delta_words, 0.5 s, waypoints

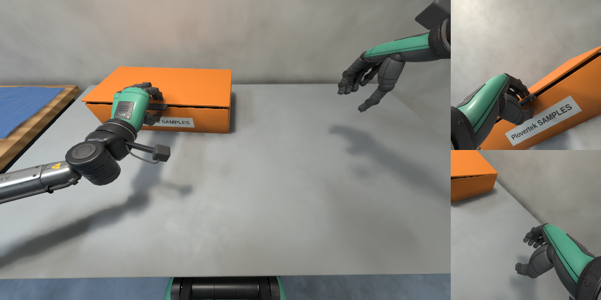R 299 206 307, 0 100 -1, -14 1 99, 52, tips 14 14 124, 21 80 125, 4 80 125, -13 81 121, -28 83 109. L -187 263 347, 5 64 76, -6 76 -64, 30, tips 15 -25 124, 21 -70 125, 4 -71 126, -12 -70 122, -27 -71 109. Base. Head 0 38. Camera 368, 0 80 60, 100 0 0

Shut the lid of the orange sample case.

R away 1 tipaway 0 close 1t500500500i500500500m500501500r500500500l500500500 L right 1 away 1 tipnear 1 close 3t500500500i500503500m500504499r500499500l500500500 B500500500 E501500
